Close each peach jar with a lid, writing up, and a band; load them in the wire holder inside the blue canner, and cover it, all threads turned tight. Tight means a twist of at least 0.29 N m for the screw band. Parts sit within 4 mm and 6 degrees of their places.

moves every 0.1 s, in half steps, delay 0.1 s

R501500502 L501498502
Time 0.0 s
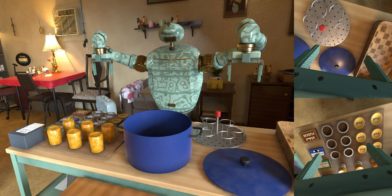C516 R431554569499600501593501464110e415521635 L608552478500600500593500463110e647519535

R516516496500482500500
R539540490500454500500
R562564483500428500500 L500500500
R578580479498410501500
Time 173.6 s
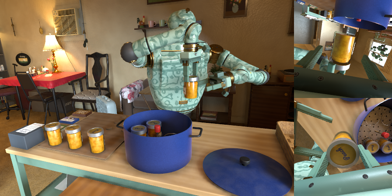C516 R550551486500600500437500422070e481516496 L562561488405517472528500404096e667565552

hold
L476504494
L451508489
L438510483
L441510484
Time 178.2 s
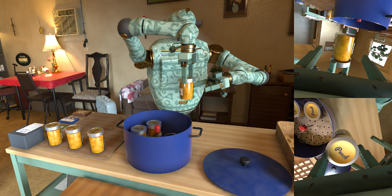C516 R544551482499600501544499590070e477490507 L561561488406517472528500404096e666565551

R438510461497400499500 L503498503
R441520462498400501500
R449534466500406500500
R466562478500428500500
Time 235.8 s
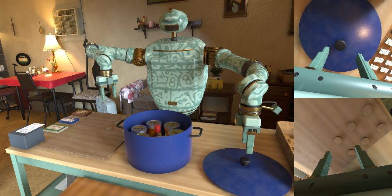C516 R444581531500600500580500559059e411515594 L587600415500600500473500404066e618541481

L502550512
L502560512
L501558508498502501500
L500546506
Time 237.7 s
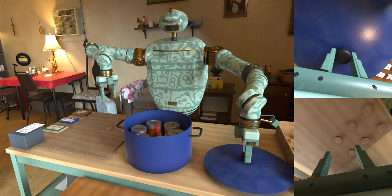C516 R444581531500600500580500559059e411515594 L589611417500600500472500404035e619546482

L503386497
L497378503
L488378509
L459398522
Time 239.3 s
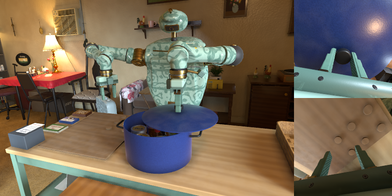C516 R444581531500600500580500559059e411515594 L527571445500600500473500404035e591524479

L416498542
L444504527
L475508514
L495506504
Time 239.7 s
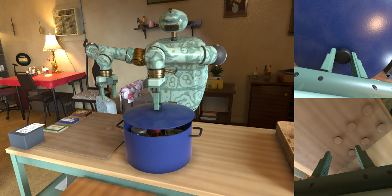C516 R444581531500600500580500559059e411515594 L509572454500600500472500404035e576523483

L501500502
hold
hold
L504510499
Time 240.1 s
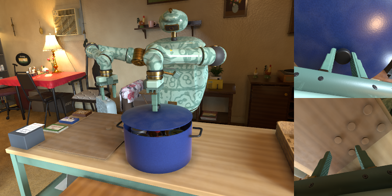C516 R444581531500600500580500559059e411515594 L508573454500600500472500404035e575524483

L506524498
L504526499
L501518502
L501514502
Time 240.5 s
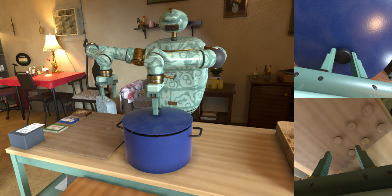C516 R444581531500600500580500559059e411515594 L509578454500600500472500404035e576527482

L501512502
hold
hold
L501502502500500500531
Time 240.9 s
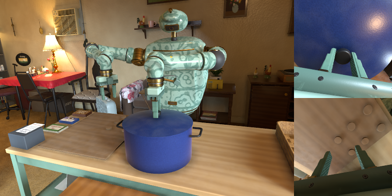C516 R444581531500600500580500559059e411515594 L509580454500600500472500404035e576528482

hold
hold
hold
L500494500
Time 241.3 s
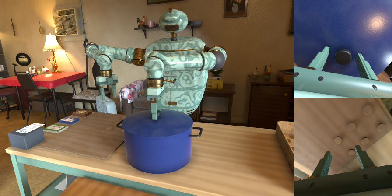C516 R444581531500600500580500559059e411515594 L509581454500600500472500404066e576529482

L500468500
L505440502500500500514
L525424514
L545426528
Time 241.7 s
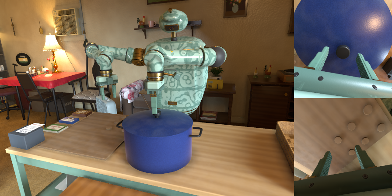C516 R444581531500600500580500559059e411515594 L509572454500600500472500404080e576525482

L560436535
L563450536
L550468530
L531480520
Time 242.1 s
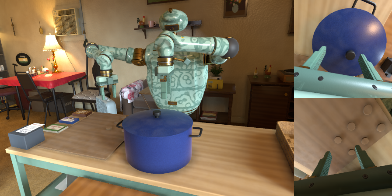C516 R444581531500600500580500559059e411515594 L521560461500600499472499404080e589516481

L515492511
L506496504
hold
hold
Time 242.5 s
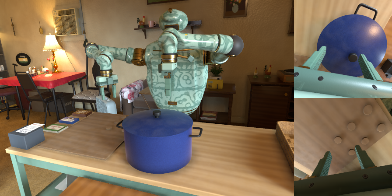C516 R444581531500600500580500559059e411515594 L524558463500600500472500404080e594514481

hold
hold
hold
hold
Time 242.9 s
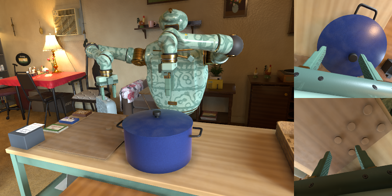C516 R444581531500600500580500559059e411515594 L524558463500600500472500404080e594514481

hold
hold
hold
hold
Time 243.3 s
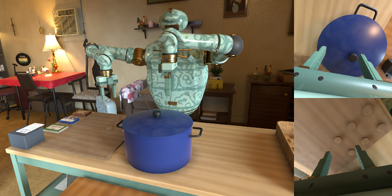C516 R444581531500600500580500559059e411515594 L524558463500600500472500404080e594514481

done
